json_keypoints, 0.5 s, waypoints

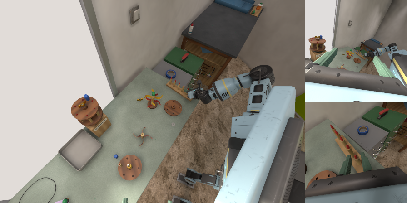R 335 -632 879, 52 -58 -63, -74 -67 1, 28. L 399 118 1297, 28 -95 -12, -95 -29 10, 110. Base. Camera 424 75 1757, 13 -50 -86, -94 -34 5
{"right": {"points": [273.3, -562.7, 955.1, 353.0, -615.6, 878.7, 317.2, -648.2, 879.3]}, "left": {"points": [365.1, 232.5, 1310.7, 336.7, 99.2, 1303.3, 460.4, 137.0, 1290.5]}, "base": [0.0, 0.0, 0.000]}

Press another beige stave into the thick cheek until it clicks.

{"right": {"points": [273.5, -562.2, 955.1, 343.0, -624.5, 878.8, 327.8, -638.3, 879.1]}, "left": {"points": [365.1, 232.5, 1310.8, 336.8, 99.2, 1303.4, 460.4, 137.1, 1290.3]}, "base": [0.1, 0.1, 0.000]}
